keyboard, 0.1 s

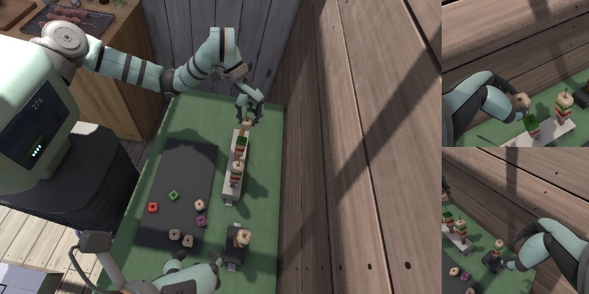R -17 377 22, -1 91 42, 100 0 1, 19, tips 13 17 104, 13 62 105, 5 36 62. L 99 468 360, -8 89 -45, -98 0 18, 13, tips 13 -22 104, 14 -56 105, 5 -38 53. Base. Camera 751, 5 86 51, 100 -6 0

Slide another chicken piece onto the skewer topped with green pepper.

L> f2 s1 x13
